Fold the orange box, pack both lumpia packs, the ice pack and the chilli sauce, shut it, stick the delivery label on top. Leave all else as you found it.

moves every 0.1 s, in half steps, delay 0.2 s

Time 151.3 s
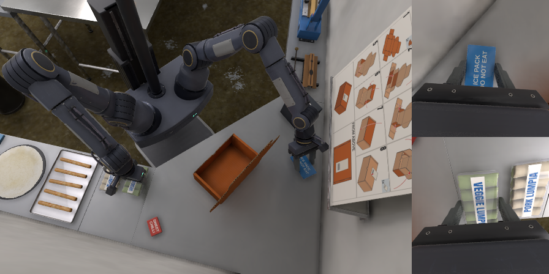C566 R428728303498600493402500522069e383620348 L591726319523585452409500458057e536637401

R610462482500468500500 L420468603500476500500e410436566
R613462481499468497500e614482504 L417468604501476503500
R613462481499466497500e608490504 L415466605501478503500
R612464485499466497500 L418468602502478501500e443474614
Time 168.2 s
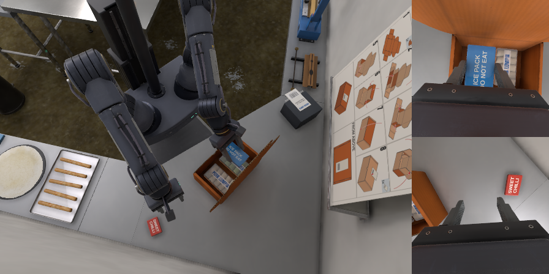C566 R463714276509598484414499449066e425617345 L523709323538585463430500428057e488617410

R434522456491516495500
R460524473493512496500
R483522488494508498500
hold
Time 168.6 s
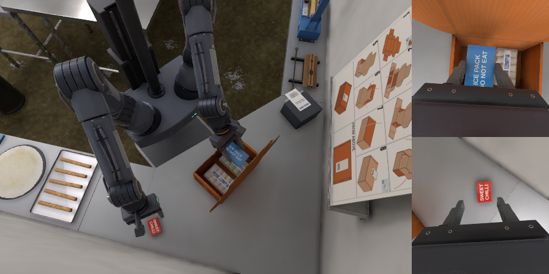C566 R447719265511597476408500460066e419618340 L523709323538585463430500428057e488617410

R499502502
hold
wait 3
R503498505 L501498503
R505498506 L503498503
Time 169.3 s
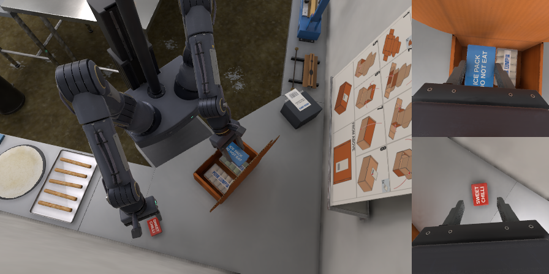C566 R446721264510596474407500462066e420618339 L523709323538585463430500428057e488617410

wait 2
L499498504
hold
R500508500 L502506501
R502526494 L508520496
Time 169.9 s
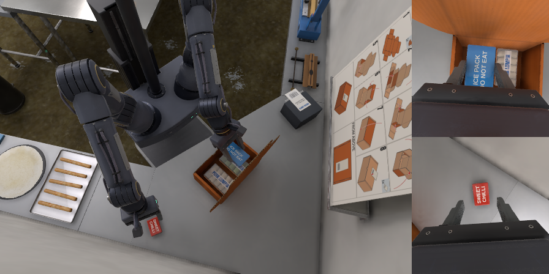C566 R447721264510596474407500462066e420618339 L524709323538585463430500428057e489617410

R504544489500498500500 L509542492
R504556487 L506562494
R502550488 L505566497
R500534492 L504558499
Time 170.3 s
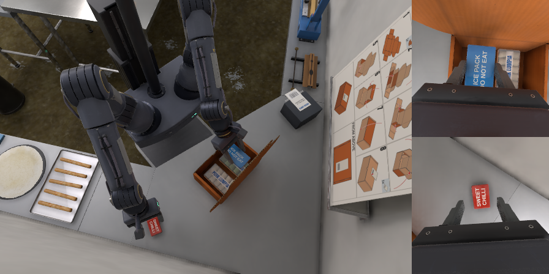C566 R447727263510596475408500462066e423620335 L525714322538585463431500428057e488618406

R501516496498498499469 L502544501
L503528499
R499498502500500500500 L503512499500500500511
L502504501
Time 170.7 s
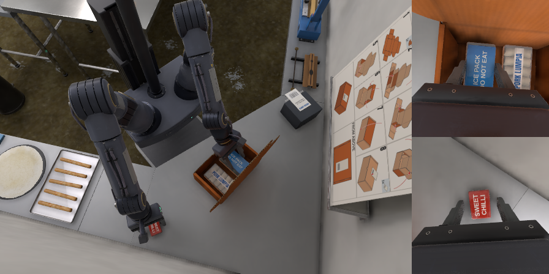C566 R448735260511596475408500461066e427623329 L526727321538585463430500428057e485622396

hold
hold
hold
R501498503500500500493
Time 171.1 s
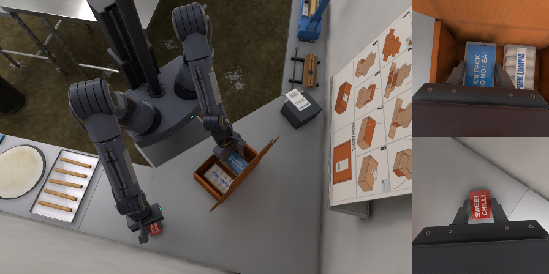C566 R447735260511596475408500461041e427623329 L527729321538585463431500428064e485623394

R501498503500500500504
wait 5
R499476504 L499478504
R506452508 L496452505
R528428524500494500500 L494416506
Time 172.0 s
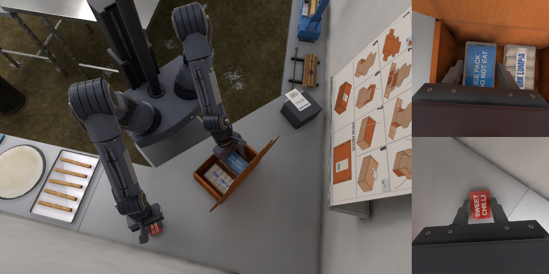C566 R448735260511596475408500461041e427624329 L527728321538585463431500428068e485623394

R557416539500490500500e490474558 L495392511500502500500
R579426556500486500500e499480556 L507392525502512501500
R596444568500482500500 L523406541504524501462
R601454573500480500500 L543434557506542502500
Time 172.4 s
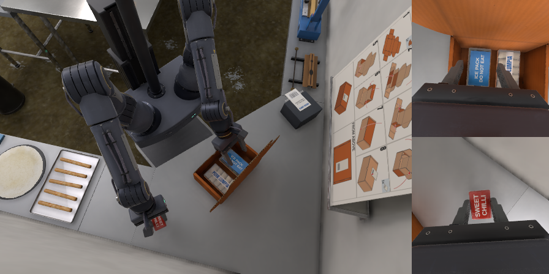C566 R456720266512596475410500456041e424619338 L525709322538585462429500430068e489618406

R601456573500482500500 L556458570508558502500
R597464572500482500500 L562472576510562501500
R594472574500482500500 L560474575510562501500
R595486578503482499500 L562474578510564501500e533512561
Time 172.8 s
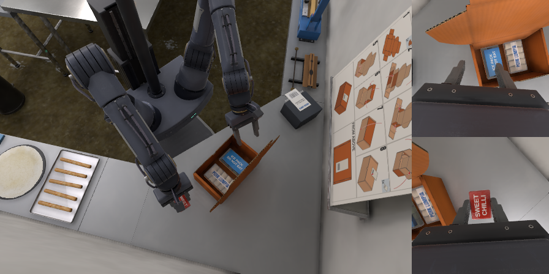C566 R475711280515596477416500446041e425616348 L534697333525587457412501452061e504615429

R598498583501480498500 L563472580510568501500e525510541
R587506577500482500500 L561472559510568501500
R570506564500486500500e540508525 L552474527510566501500
R548504547501490498500e529508520 L546478481512566502500
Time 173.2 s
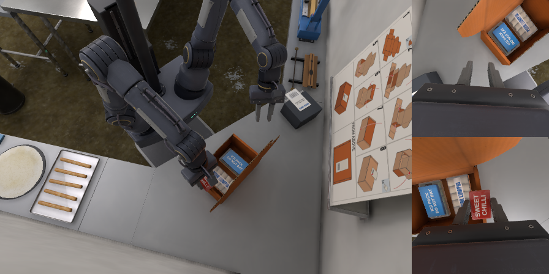C566 R498708298518596479426500433041e432617354 L549691352500590457400502504030e512617443

R531502529501494498500 L540478439510566501500
R513500512 L528482423508558500500
L522486429508550500500
L514490448506536500500
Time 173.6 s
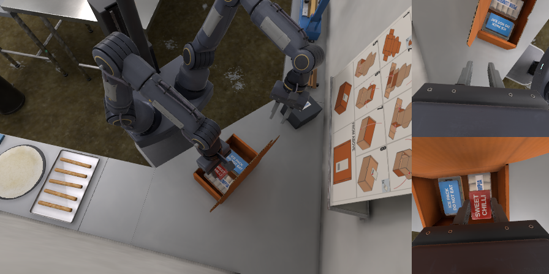C566 R508709307520596481430500429041e438618359 L559685345480593469414499551030e521620428

L508494467503522499500
R497498501 L505496485501510498500
hold
hold
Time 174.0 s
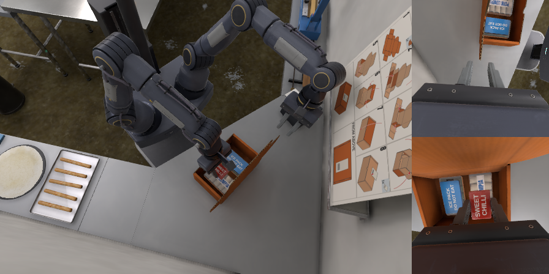C566 R508709307520596481430500429041e439618359 L562684335473594478428496569030e529628411

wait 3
L496498499
R496500499
hold
L496500501
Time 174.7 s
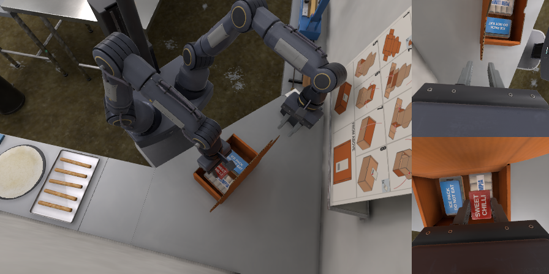C566 R508709307520596481430500429041e439618359 L562683335474594478428496570030e529629410

R497498501
L497498501
R498504499
R501518496
